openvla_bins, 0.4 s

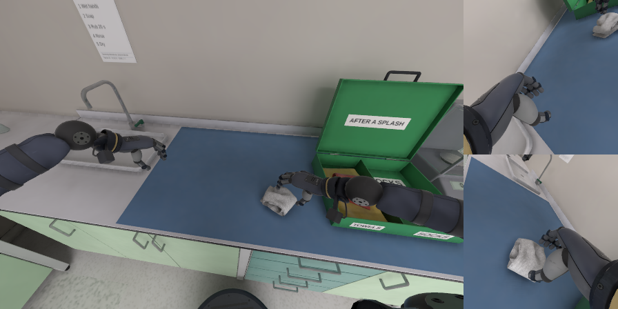R 208 145 562, -17 59 79, -69 -64 33, 68, tips 15 5 125, 21 88 125, 4 88 125, -13 89 122, -28 91 109. L -278 27 562, 10 66 75, -68 59 -44, 45, tips 15 -17 124, 21 -77 125, 4 -77 126, -13 -78 122, -28 -80 109. Base. Head -6 43. Camera 1478, 0 -73 -68

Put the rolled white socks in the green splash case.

129 150 148 128 128 128 180 128 128 128 128 128 128 128 128 128 128 128 128 128 128 128 128 128 128 128 128 128 121 128 128 128 128 128 128 128 128 128 128 128 128 128 128 128 128 128 128 128 128
